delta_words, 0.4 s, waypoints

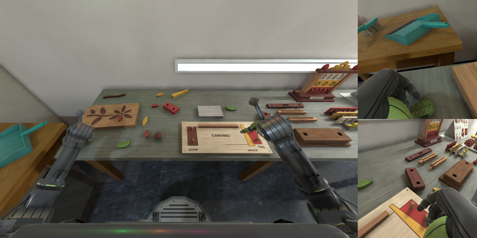R 340 457 339, -16 91 38, 92 0 39, 47, tips 15 4 125, 15 89 126, 6 44 74, -10 40 66, -22 39 60. L -526 569 337, -15 91 38, 95 3 30, 23, tips 15 -20 124, 15 -73 125, 7 -43 74, -10 -41 66, -21 -39 60. Base. Head 0 49. Camera 1329, 0 75 66, 100 0 0

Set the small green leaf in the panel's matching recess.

R right 0 tipaway 0 close 1t500500500i500500500m500500500r500500500l500499500 L right 0 close 8t500495500i500505500m500500500r500500500l501500499 E500500
